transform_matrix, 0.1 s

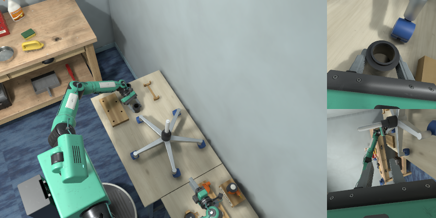R 569 -245 281, 1 97 -26, -1 -26 -97, 36. L 591 460 -1, 22 -80 -56, -97 -26 0, 58. Base. Camera 182 -493 1781, 28 41 -87, 86 -51 4
right matrix: 1.000 -0.008 0.010 0.569 -0.012 -0.259 0.966 -0.245 -0.005 -0.966 -0.259 0.281; gripper: 0.036
left matrix: 0.146 -0.966 0.215 0.591 -0.541 -0.260 -0.800 0.460 0.828 0.000 -0.560 -0.001; gripper: 0.058
base: 0.000 0.000 0.000

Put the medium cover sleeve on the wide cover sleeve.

left matrix: 0.146 -0.966 0.215 0.591 -0.541 -0.260 -0.800 0.460 0.828 0.000 -0.560 0.016; gripper: 0.053
